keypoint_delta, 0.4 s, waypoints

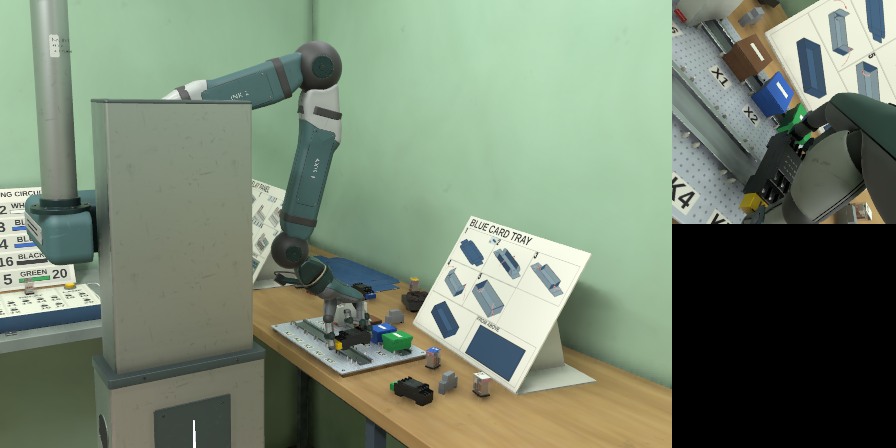R 40 503 1363, 18 97 -16, 85 -7 53, 53, tips 15 0 124, 15 92 125, 6 45 63. Base. Camera 556, 0 19 98, 100 -2 0

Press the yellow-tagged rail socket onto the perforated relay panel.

R501504500509499507484502490t501524500i501477500m500500500 B500500500
